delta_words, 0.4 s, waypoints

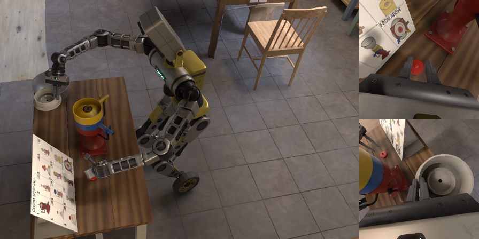R -532 1395 1301, -6 79 -60, -99 1 12, 5. L -309 1555 971, -42 76 50, 77 0 64, 32. Base. Camera 1643, 7 76 65, 100 -9 0

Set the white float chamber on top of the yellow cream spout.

R right 95 up 109 near 32 ccw 20 close 5 L right 0 B500500500
